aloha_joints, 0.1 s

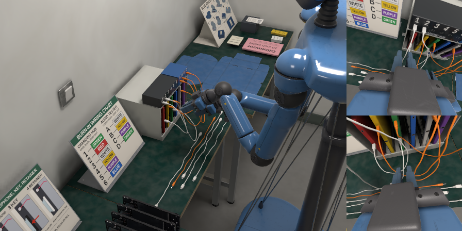R joints -28 -6 116 -23 -66 30, 524 -75 128, 76 -1 -64, -2 -100 -1, 15. L joints -30 6 124 -26 -86 26, 542 56 236, 77 6 -64, 8 -100 0, 15. Torso joints 677. Base. Camera -48 1467 1395, 33 -71 -62, -91 -41 -1
[-0.531, 0.098, 2.169, -0.453, -1.499, 0.455, 0.16, -0.481, -0.103, 2.029, -0.409, -1.153, 0.517, 0.16, 0.677, 0.000, 0.000, 0.000]

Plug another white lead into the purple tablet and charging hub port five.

[-0.536, 0.014, 2.169, -0.552, -1.485, 0.599, 0.16, -0.587, -0.155, 2.064, -0.531, -1.250, 0.702, 0.16, 0.677, 0.000, 0.000, 0.000]
